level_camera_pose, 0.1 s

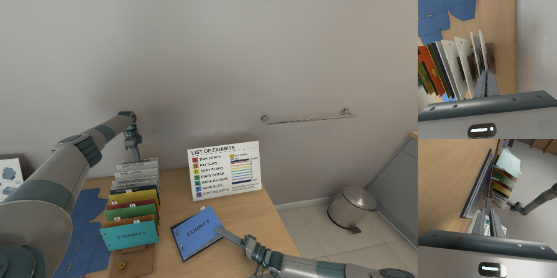R 49 789 365, -84 11 54, -20 -97 -11, 13. L -393 656 671, 4 98 -19, -16 19 97, 3. Base. Camera 852, 0 59 81, 100 0 0
R512697341416511554480403489013 L402664418504598481484519597003 B500500500

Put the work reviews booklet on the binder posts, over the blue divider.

L402663418504598482484518597000
